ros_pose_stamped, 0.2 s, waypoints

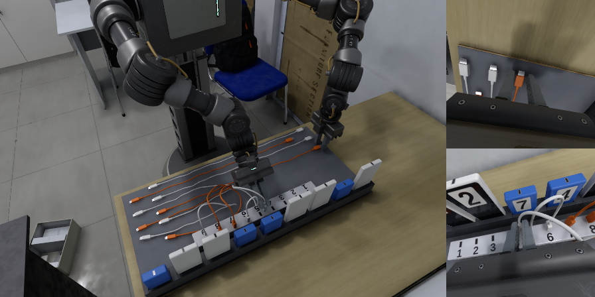R 690 -81 836, 76 -4 -65, -6 -100 0, 8. L 557 266 783, 0 0 -100, 100 -5 0, 25. Base. Camera 1014 -352 1529, -61 29 -74, 47 88 -5
right_pose: {position: {x: 0.6902, y: -0.0813, z: 0.8361}, orientation: {x: 0.907, y: -0.026, z: 0.419, w: 0.012}}
right_gripper: {position: 0.0078}
left_pose: {position: {x: 0.5574, y: 0.2660, z: 0.7828}, orientation: {x: -0.725, y: -0.688, z: 0.001, w: 0.000}}
left_gripper: {position: 0.0248}
base: {forward: 0.0000, left: 0.0000, turn_left: 0.000}

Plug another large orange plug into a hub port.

right_pose: {position: {x: 0.6908, y: -0.0917, z: 0.8298}, orientation: {x: 0.907, y: -0.026, z: 0.419, w: 0.011}}
right_gripper: {position: 0.0000}
left_pose: {position: {x: 0.5572, y: 0.2651, z: 0.7736}, orientation: {x: -0.728, y: -0.685, z: -0.001, w: -0.003}}
